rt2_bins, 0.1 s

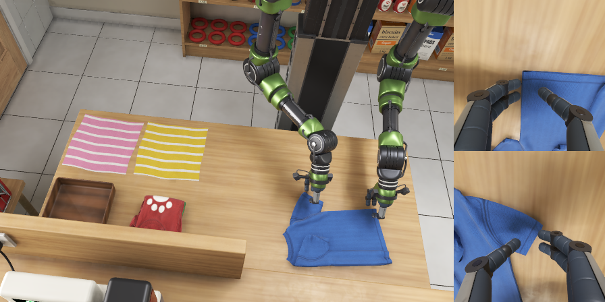R 387 -11 48, 0 0 -100, -99 -13 0, 28, tips 0 -23 145, 12 22 147, -12 22 147. L 414 211 42, 0 0 -100, 99 16 0, 27, tips 0 23 146, 12 -22 146, -12 -22 146. Base. Camera 1120 -280 1356, -56 -3 -83, -11 99 4

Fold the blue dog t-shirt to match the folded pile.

0 128 128 125 127 128 129 198 128 128 128 128 128 128 128 128 128 128 128 126 128 128 128 200 128 128 128 128 128 128 128 128 128 128 128 128
